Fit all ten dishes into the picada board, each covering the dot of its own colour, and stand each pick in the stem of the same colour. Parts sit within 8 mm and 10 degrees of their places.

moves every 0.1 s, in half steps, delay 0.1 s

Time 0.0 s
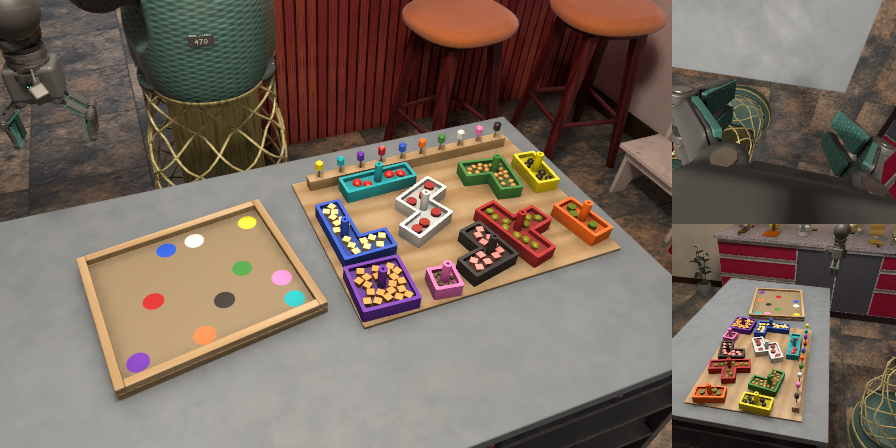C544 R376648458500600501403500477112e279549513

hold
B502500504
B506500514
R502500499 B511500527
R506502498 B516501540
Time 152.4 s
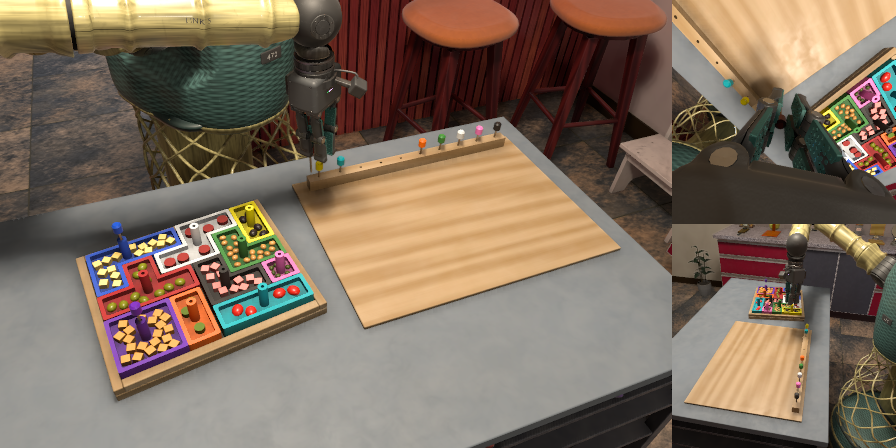C544 R490646449502600500448501414014e376575413

R398500407500506504500e382572517
R398502407499506503500e387576524
R396500408499508503500e393582528
R396502408499508503500
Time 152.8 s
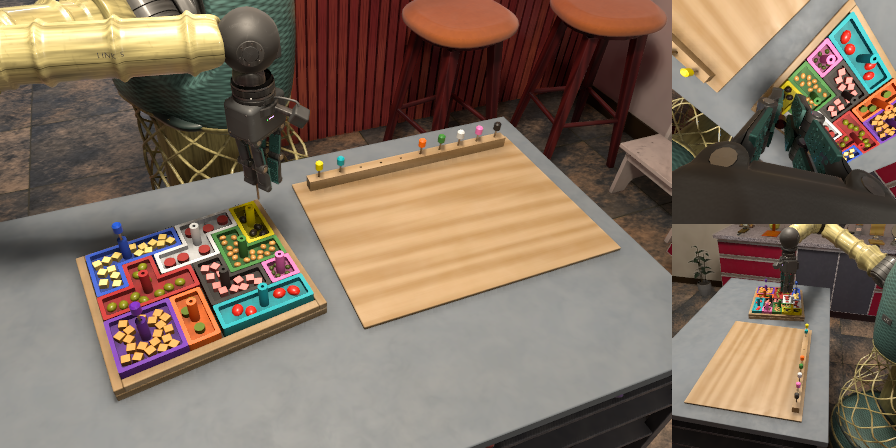C544 R468646429501600501445501417014e349591416

R398502407499506503500
R398506407500506504500
R402508410
R414512420497504503500
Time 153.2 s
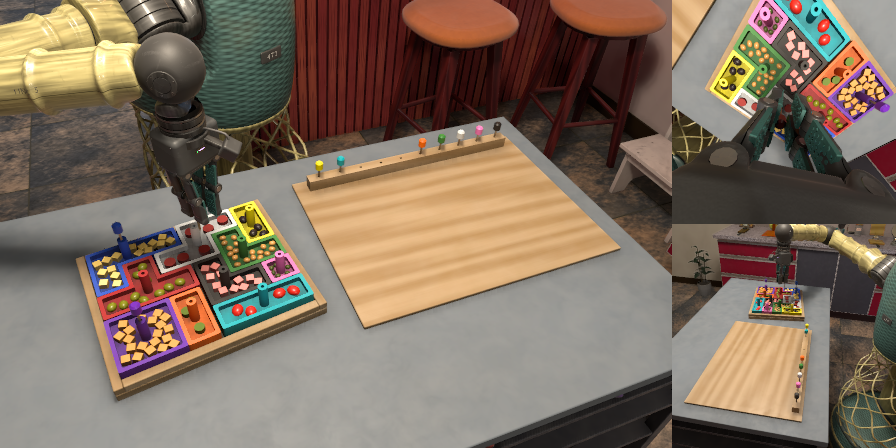C544 R447646410501600502441502420014e329609423

R430516438
R453518458
R473516474
R489512489
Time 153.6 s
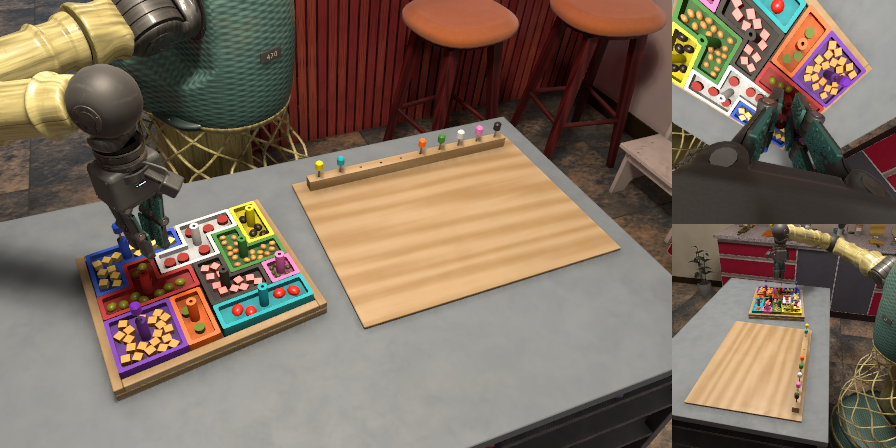C544 R431650396500600501439501421014e320621429

R499506498
R501502502
hold
hold
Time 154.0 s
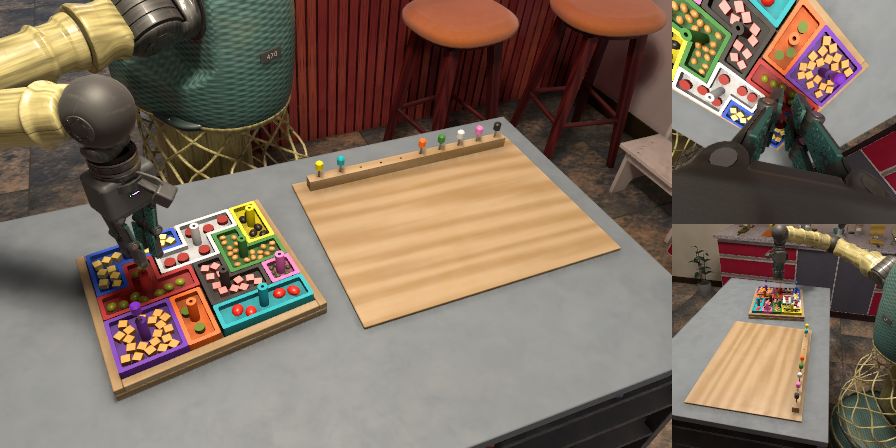C544 R430652394499600500439500421014e319622430

hold
hold
hold
hold
hold
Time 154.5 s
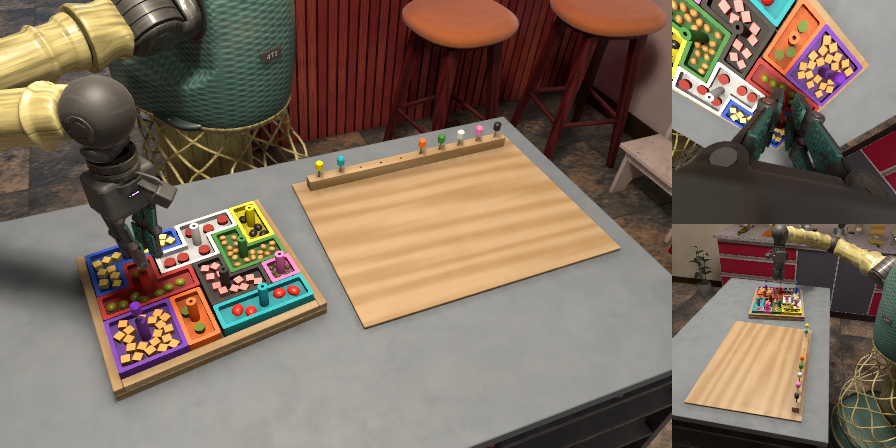C544 R430652394499600500439500421014e319623430

hold
R501502502
R501506502501500502500
R500508500
R500508500
R501508502
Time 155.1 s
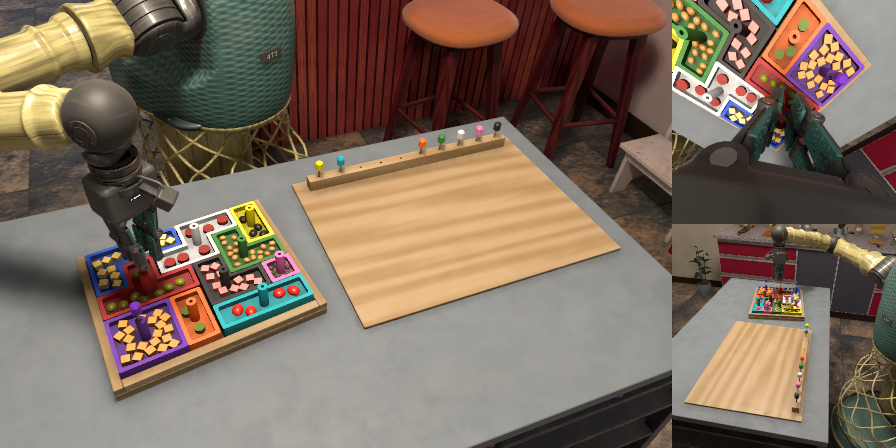C544 R430653394498600501439500421014e319622430

R501508502
R501510502
R501510502
R501510502
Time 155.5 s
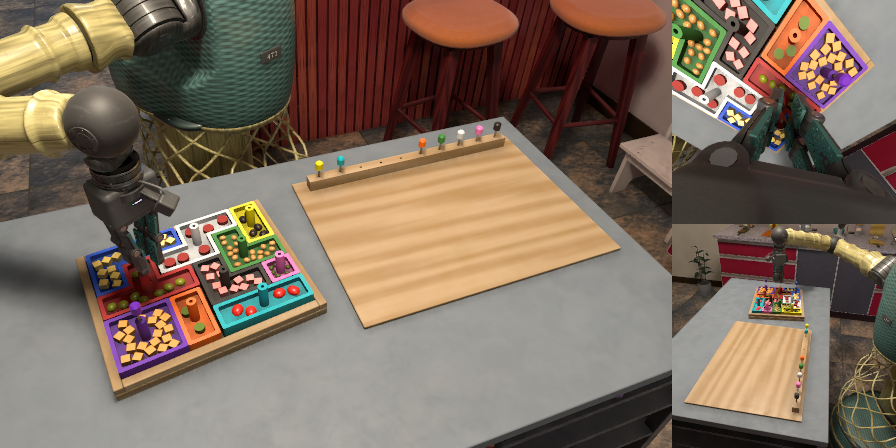C544 R430656394498600501439499421014e319623430

R503508501
R503508501
R501510502
R501510502
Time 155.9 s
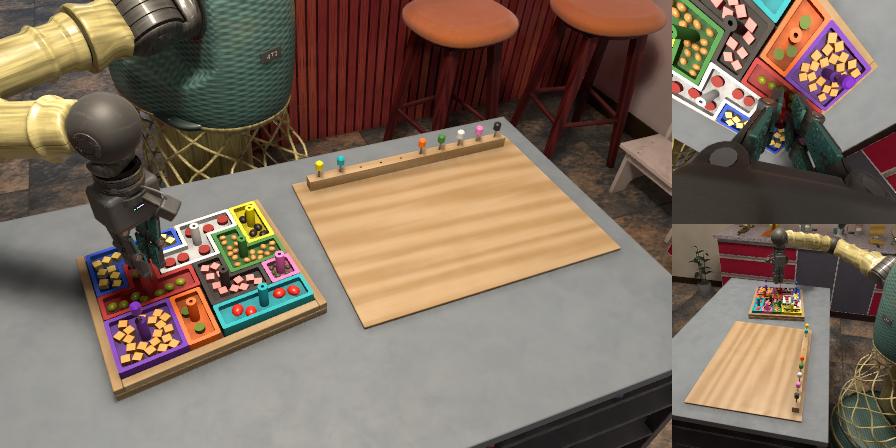C544 R430658394498600501439500421014e319624430

R500508500
R500506500
R501504502
hold
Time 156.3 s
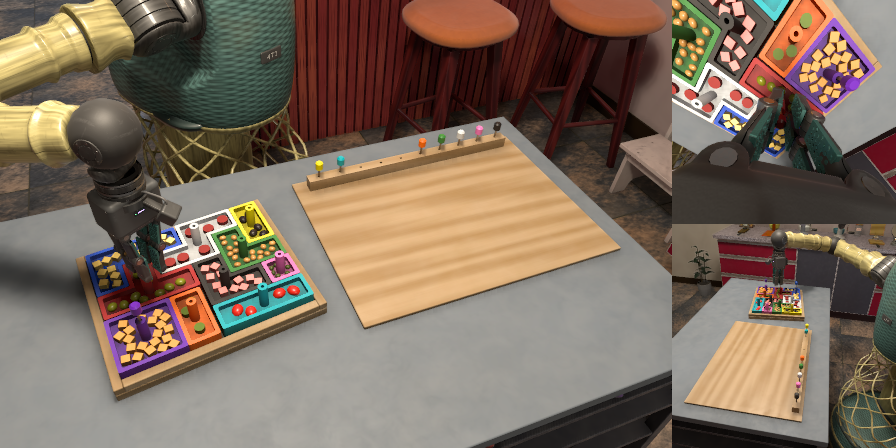C544 R430659394498600501439500421014e319624430

hold
hold
R500500500500500500518
hold
hold
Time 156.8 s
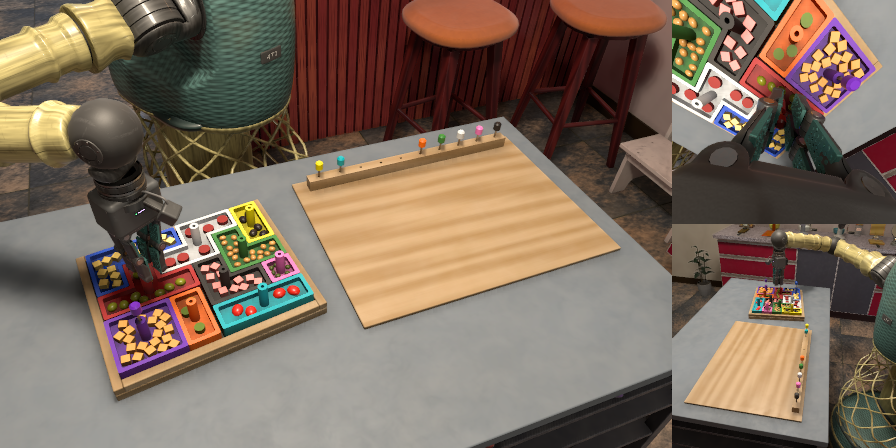C544 R430659394498600501439500421014e319624430

hold
hold
hold
R501486502
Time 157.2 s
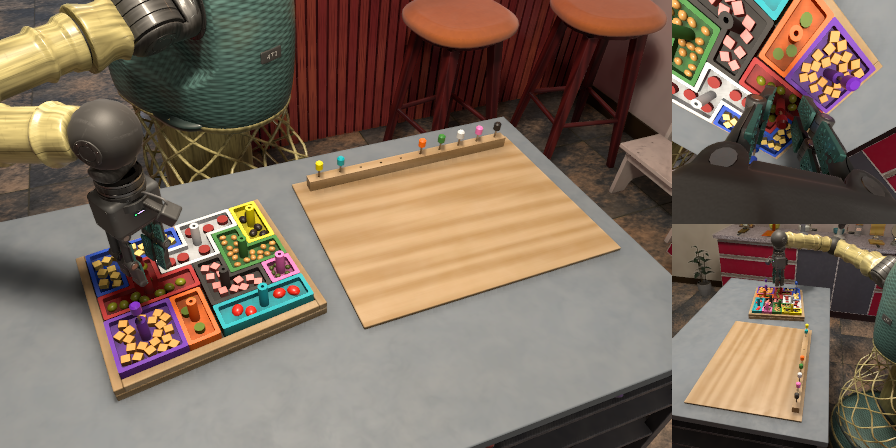C544 R430660394498600501439500421032e319624430

R503468503
R507442506
R513428512
R529438525500502500500
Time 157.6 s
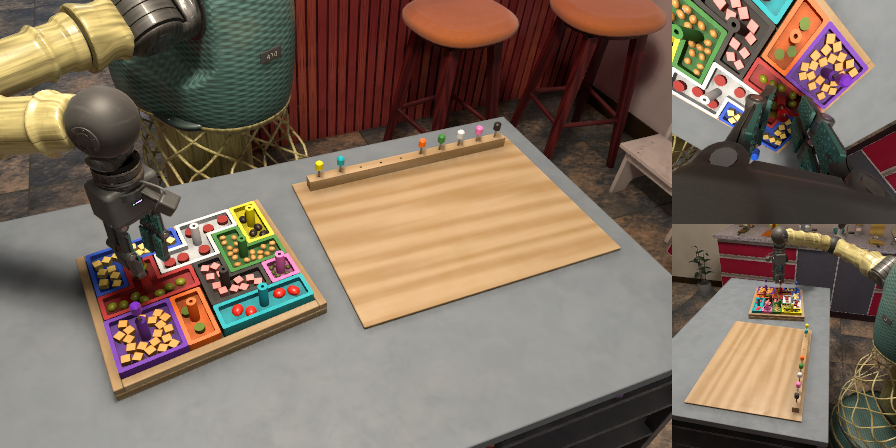C544 R430653395498600501439500421032e320622429

R547462537
R569484554500504500500
R588494570500506500500
R601498580500508500500e568428464
